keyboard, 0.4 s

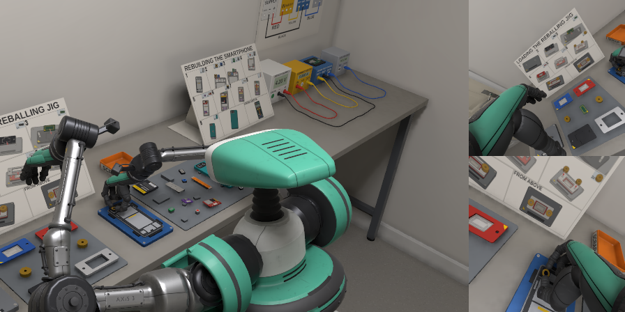R -221 1041 1406, -3 97 -22, -76 12 64, 6, tips 18 31 107, 18 60 108, 6 45 64, -10 42 57, -22 41 52. L -304 774 1101, 0 100 0, 76 0 -65, 96, tips 15 12 123, 21 -106 124, 4 -106 125, -13 -107 122, -28 -104 102. Base. Camera 1055, 6 50 86, 99 -12 0

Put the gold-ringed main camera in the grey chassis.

R> a1 f2 w3 x6
